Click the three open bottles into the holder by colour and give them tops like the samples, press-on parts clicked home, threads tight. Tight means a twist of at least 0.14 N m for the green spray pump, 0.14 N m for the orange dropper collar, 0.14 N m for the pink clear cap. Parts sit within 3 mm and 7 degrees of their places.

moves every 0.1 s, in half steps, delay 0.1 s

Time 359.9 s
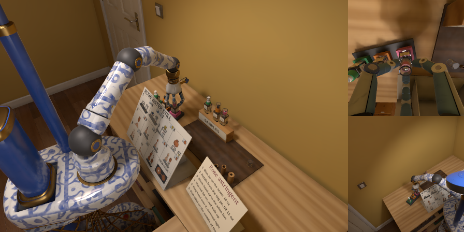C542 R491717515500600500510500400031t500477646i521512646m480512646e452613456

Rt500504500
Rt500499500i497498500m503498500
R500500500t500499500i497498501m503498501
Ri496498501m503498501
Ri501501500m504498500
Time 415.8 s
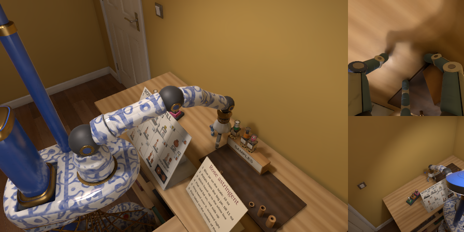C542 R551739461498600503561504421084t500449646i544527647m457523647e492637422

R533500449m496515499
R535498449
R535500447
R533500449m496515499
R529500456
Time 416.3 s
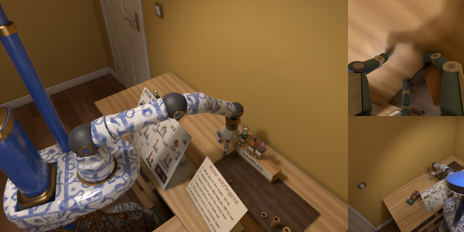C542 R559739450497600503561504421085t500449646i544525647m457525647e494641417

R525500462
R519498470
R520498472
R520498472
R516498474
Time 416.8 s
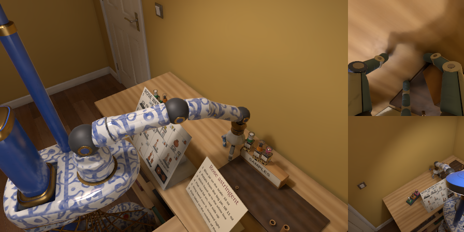C542 R563739444497600504561504421085t500449646i543525647m456526647e496644414

hold
Rm497513499
Rm497512499
R504498494m497511499
Ri501500500m497510499
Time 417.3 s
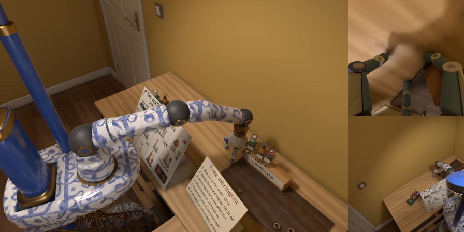C542 R565739441498600504561504421087t500449646i543526647m456529647e496644413

Rm497508499
Ri500499500m498507500
Ri500499500m499505500
R502498498m500504500
Rm501503500
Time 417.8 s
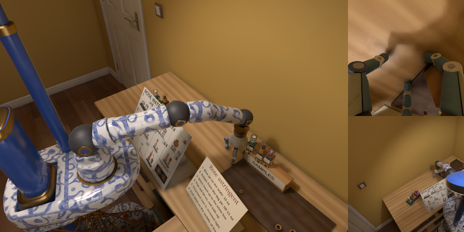C542 R565739441498600504561504421089t500449646i544525647m454531647e496645413

Rm501502500
Rm502500500
hold
Rm502499499
Rm501496500
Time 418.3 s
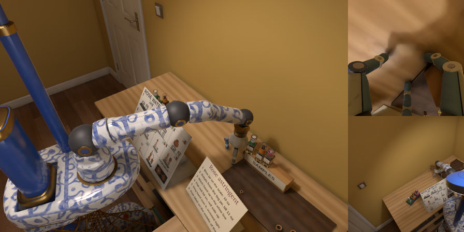C542 R565739441498600503561504421088t500449646i544525647m455531647e496645413

Rm501495500
Rm500495500
hold
hold
R490500510t500504500i497498500m503498500
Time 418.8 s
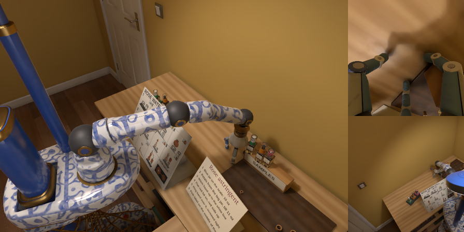C542 R565739441498600503561504421085t500449646i544525647m456525646e496645413

R480498518t500510500i492495500m508495500
R474492524t500512500i490494500m511494500
R474478524t500512500i490494500m510494500e492462502
R474448524t500512500i489494500m510494500
R476416520t500505499i494497499m506497499
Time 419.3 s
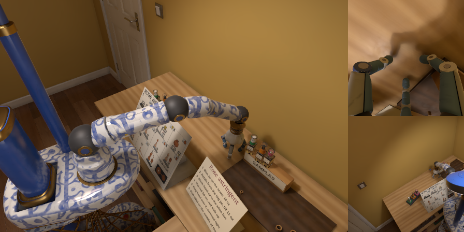C542 R560736446498600503561504421060t500463647i534519647m467519647e494635414

R484398514500500498500t500518494i477487491m523487491
R494396502500504496500t500502500i497498500m503499500
R504396492502510492500t500508498i490494497m510494497
R510398486504516486500t500494503i508505504m492504504
R518400478504520482500
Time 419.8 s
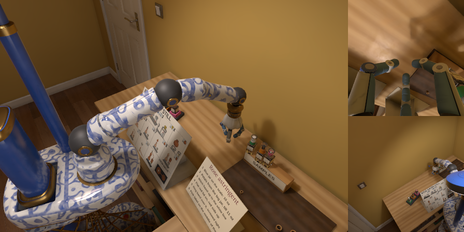C542 R558710447504600504558501418032t500475644i520511644m480512644e486615412

R527406468504526480500
R539418455506532484500m497502501
R549430447506536488500
R559444437506538494500
R565456433506540500500
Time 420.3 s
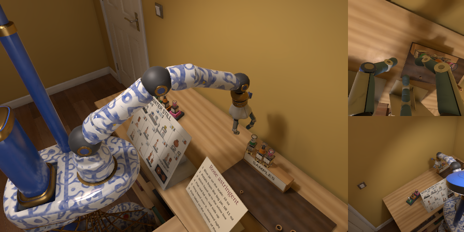C542 R569688437519598505534499406044t500470646i526515647m474515646e482607407

R569472429506542502500
R571486425506546500500
R569502427506548492500
R565514431506548484500
R547528453504538480500
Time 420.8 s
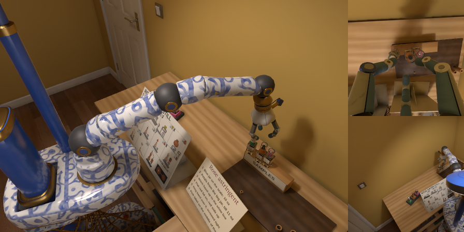C542 R586684418523597503494504400045t500470646i526515647m474515646e492622403

R526536474502526480500
R510524490502514486500
hold
hold
hold
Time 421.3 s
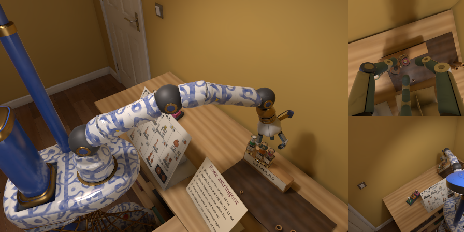C542 R592689413534594500478508403045t500470646i526516647m474515646e490619402

hold
hold
R498502500
Re502498494
hold
R500500498
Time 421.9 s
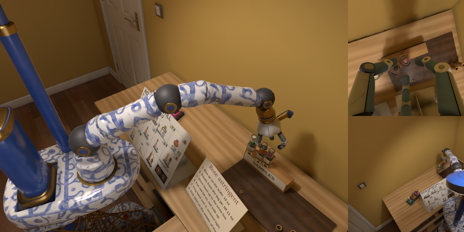C542 R592690413534594500478508403045t500470646i526515647m474515646e490619401

hold
hold
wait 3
R506518500500500498500t500501500i499499500m501499500
R512536500500500496500t500508498i490494497m510495497
R510542500t500502500i498499500m502499500
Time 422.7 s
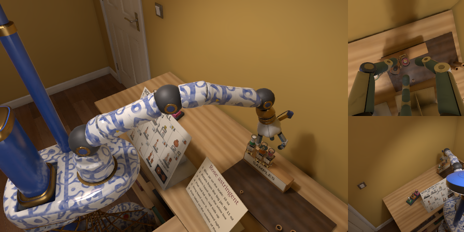C542 R592692413534594500478508403044t500470646i526515647m474515646e491620401

R504534500t500506498i492495497m508496497
R500532500t500498501i503501501m497501501
R500530500
R500520500m496502502
hold
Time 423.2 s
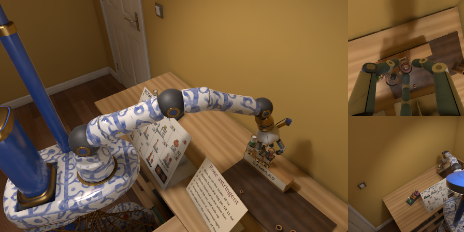C542 R593701413535594500478508403037t500473646i523513646m477513646e492623402

hold
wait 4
R500500498t500505500i496498500m504498500
hold
Rt500505500m504498500
Rt500505500i496498500m504498500
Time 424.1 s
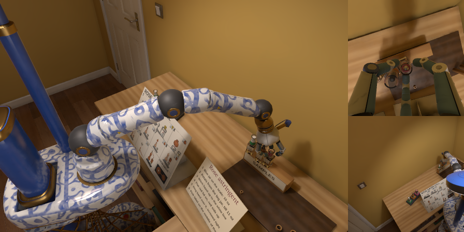C542 R593701412535594500478508403031t500477646i521512646m479512647e492623402

Rt500505500i496498500m504498500
Rt500505500m504497500
Rt500499500i496498500m500500499
Rt500503499i496498499m504497498
Rt500507496i491495495m510494495
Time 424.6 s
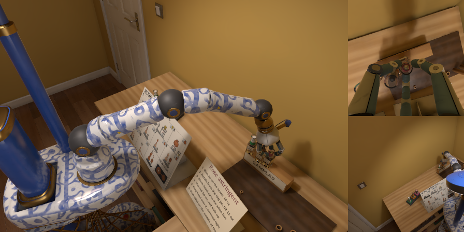C542 R593701412535594500478508403025t500480647i517510647m481511647e492623402

Rt500511495i489494494m513493494
Rt500508497i492495496m510494496
R500498498
Rt500507497
hold
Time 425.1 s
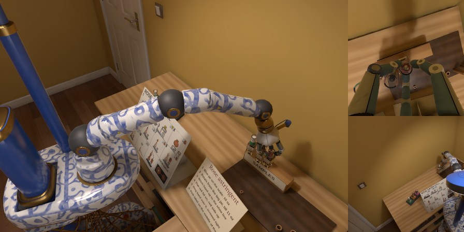C542 R593701412535594500478508403023t500481646i517510646m482510646e492623401

hold
R502496498
R506492492
R510492486
R516496482
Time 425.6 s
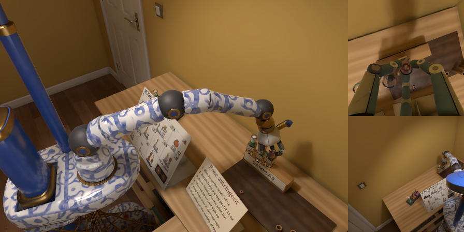C542 R594700411535594500478508403023t500482646i517510646m482510647e493625401

R518496478
R520496476t500508496i491494495m511493494
R518498480t500510496i490493495m512493494
R514502484t500511495i489492494m514492493
R514502486
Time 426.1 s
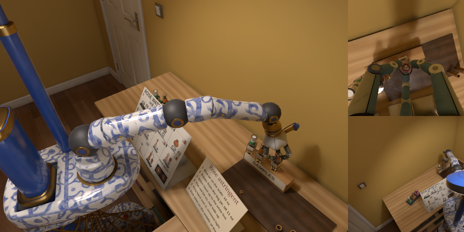C542 R599700405535594500478508403022t500482646i516509646m483510646e496633398

R512502486m513492493
hold
R502500496
hold
R500498500
hold
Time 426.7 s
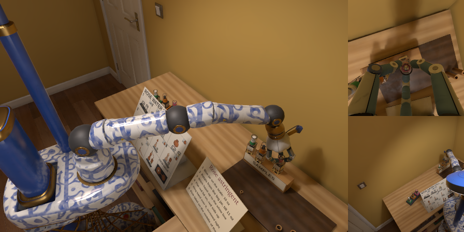C542 R601701404535594500478509403022t500482646i516509646m483510646e497638397

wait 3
R500500500
R500502500
hold
R500502500
hold
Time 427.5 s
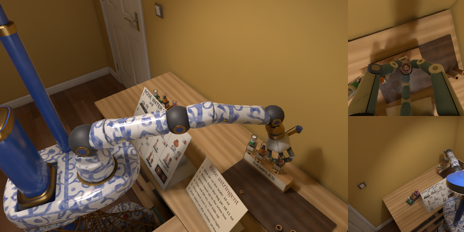C542 R601701404535594500478508403022t500482646i516509646m483510646e497638398

hold
Rt500508497i491495496m509493495
Rt500503499i497498499m503498499
Rt500499500i501500500m499500500
Rt500499500i501501500m499501500
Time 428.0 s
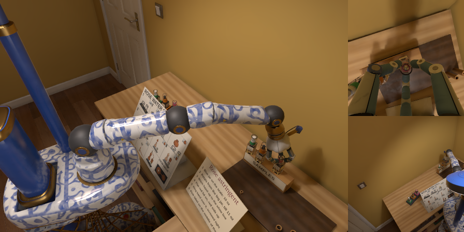C542 R601701404535594500478508403024t500481647i517510646m482510647e497638398

Rt500498500i502501500m499501500
Rt500498500m498501500
Rt500494500i505503500m495503500
Rt500492500i507504500m494504500
Rm495503500
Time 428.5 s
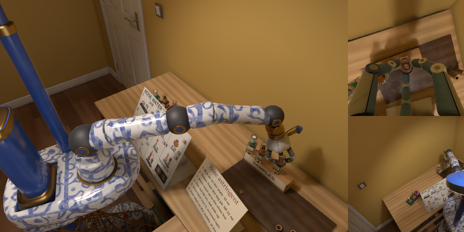C542 R601701404535594500478508403035t500474647i522512646m478513647e497638398

Rt500496500
Ri501501500
Rm499500500
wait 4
R498494500
R498470500
R492446506500498500500
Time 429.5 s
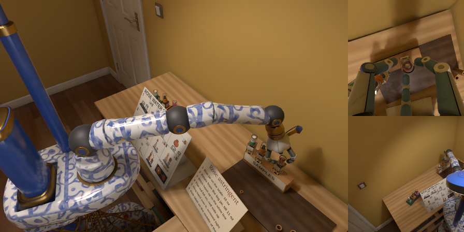C542 R600700404535594500478508403043t500471647i526515646m474515647e497637398

R470436529498490500500
R445436553498480500500
R425446571498478502500
R417460579500478502500
R415474581502480502500e442412511
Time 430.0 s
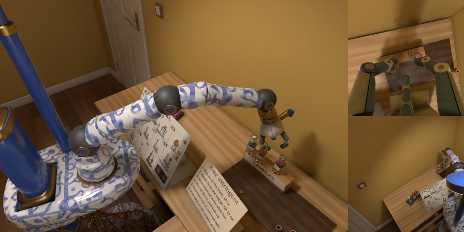C542 R589686415535593504491507401043t500470647i526515646m474515647e485610401

R413478583504482502500
R413482581504482504500
R413486583506482504500
R413488583506482504500
R413490583504484504500
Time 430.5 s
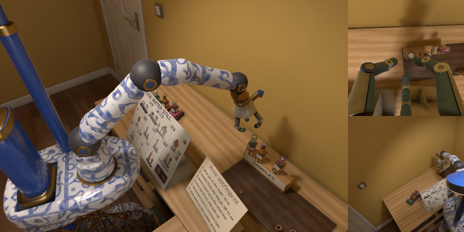C542 R566680437534593513507511401043t500470647i526515646m474515647e471593405

R415492583502484502500
R415494585502484502500
R415496585502484502500
R415496585502484502500
R413498585500484502500
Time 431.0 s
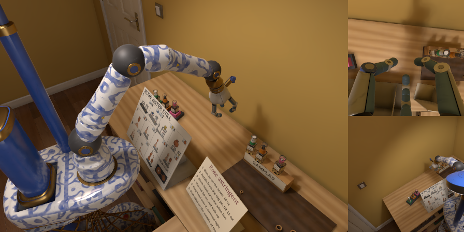C542 R544679459531593519521513403043t500470647i526515646m474515647e459585410

R413500583500486502500
R413502583500486502500e474490518
R415502583502484502500e478492518
R415506583502484502500e478496524
R415508585502484502500
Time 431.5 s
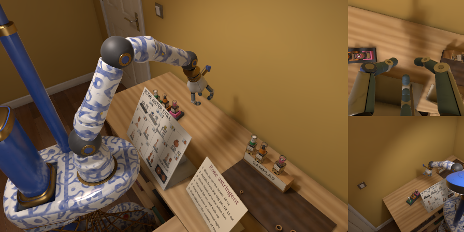C542 R521679481527593524534514407043t500470647i526515646m474515647e452583417

R415508585500484502500
R415510583500484502500
R415514583502486502500
R415516583502486500500
R415518583500484500500
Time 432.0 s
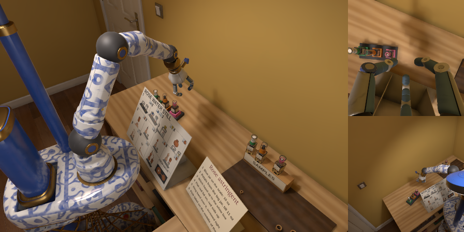C542 R499682504522594527546514413043t500470647i526515646m474515647e446584426

R415520583498484500500
R417524583494486498500
R417528583490486496500
R417532583486486494500
R419538581484486494500e477554576
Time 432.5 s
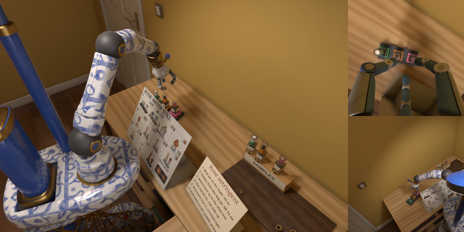C542 R477688525521595524558508419043t500470647i526515646m474515647e441592443

R419544579484486492500e475564580
R423550577482488492500
R427560575480488490500
R433574569478486490500
R445588555478486488500
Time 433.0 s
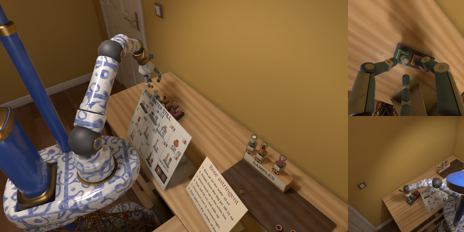C542 R457702545525596510567490427043t500470647i526515646m474515647e432615465

R459598543478488488500
R474596528484492490500
R484586516490496494500
R494570508
R498556504
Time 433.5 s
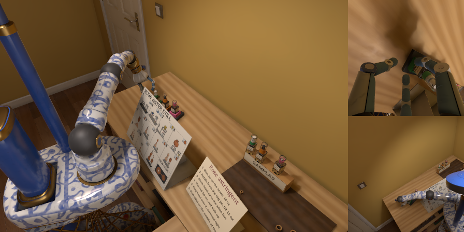C542 R448726552532595496571473435043t500470647i526515646m474515647e424646477

R502532502502498500500
R502512500
hold
R500498500
hold
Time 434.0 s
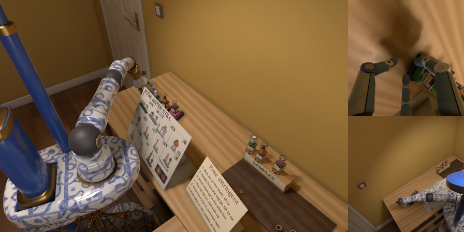C542 R449732553532595497572474435043t500470647i526515646m474515647e424648477

hold
hold
R502498500
hold
R500498500
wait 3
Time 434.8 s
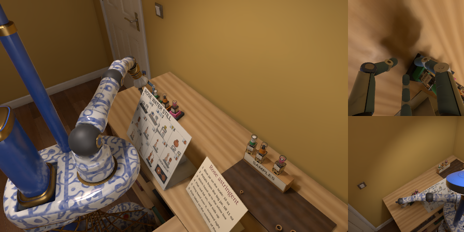C542 R449731553532595497572474435043t500470647i526515646m474515647e424648477

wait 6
R502504498t500505500i496498500m505497500
R506508498
R506510498t500505500i496498500
R506510498t500505500i496498500m505497500
R506512498t500505500i496498500m505497500
R506510498t500505500i496498500m505497500
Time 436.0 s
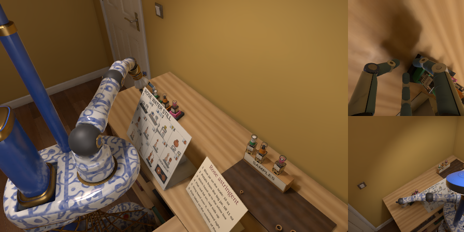C542 R450734552532595497572474435030t500477647i521512646m480511647e425650477

R504510498t500505500i496498500m505497500
R504510496t500505500i496498500m505497500
R506510496t500505500i496498500m505497500
R506508498500500498500t500505500i496497500m505497500
R504510498t500505500i496497500m505497500
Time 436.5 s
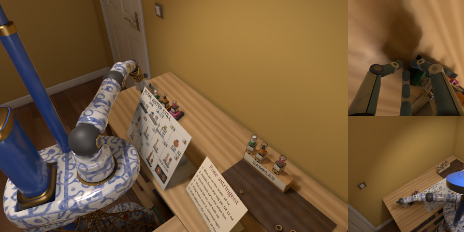C542 R451736552532595497571474435015t500485647i515509647m487507647e425651477

R504510498t500505500i496497500m505497500
R506508496t500505500i496498500m505497500
R508506496t500505500i496498500m506497499
R506504496t500505500i496498500
R506502494i495497500m503498499
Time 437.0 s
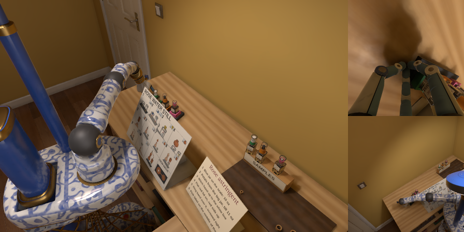C542 R453739551533594497571473435002t500492647i510506647m494504647e426651477

R508502494t500504499i495497500
R508502494t500503499
R508502492t500506497i495497496m507495496
R510500490i495497496
R512500488
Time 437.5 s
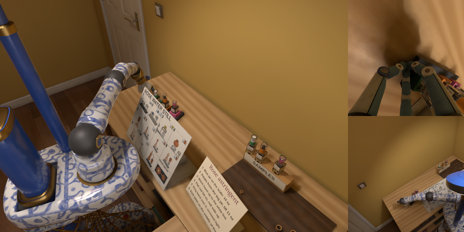C542 R454739550533594497571473435000t500493648i507504647m494503648e427648476

R516500486t500507497
R518500484498500502500t500507497
R522502480496500502500i495499498m506500497
R528502476496500502500t500507496
R532502470494502502500t500507496m506502497
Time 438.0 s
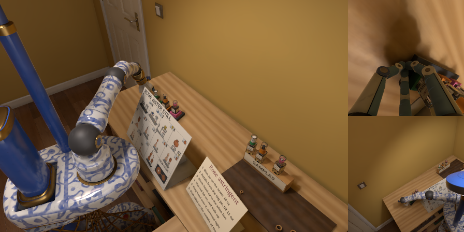C542 R456739548531595497572474435000t500490649i507501646m494499647e429644476

R535504465494502502500m506504497
R539504463494500502500t500509496
R541504461492500502500
R543506461492500502500t500510496m505508499
R543506461492502502500t500510495m505509499
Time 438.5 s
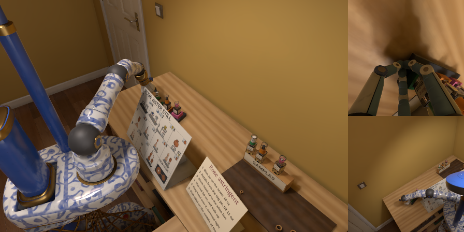C542 R459739543528596494572475436005t500486649i507495644m493494645e433641474

R545506461i496508500
R545506461494502502500t500510495m505511500
R547506459492500502500
R547506459492500502500t500510496m504513501
R547506459492502502500i497512501
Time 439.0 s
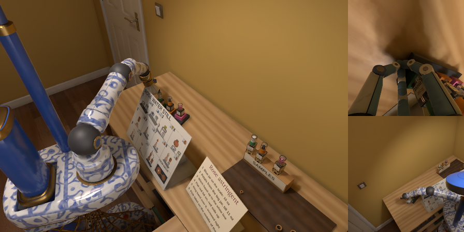C542 R464738538524597491573476436010t500484649i507491643m493491643e438638473

R547506457492502502500e534494487
R549506457t500510496
R549506459494502502500m503514502
R504498498500500500500i498511503m502513502
Rt500509496i499512503m501514502
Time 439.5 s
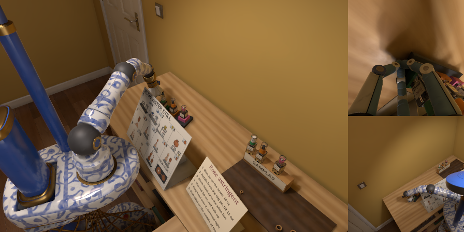C542 R469738534521597488573476436010t500484649i507491641m493491642e442637471

Rt500503498i501510503m498512502
R506500496t500497499i504508503m494511503
Rt500496499i505508503m493511503
Ri505509503m494511504
R504500498t500500499i504509504m496511505
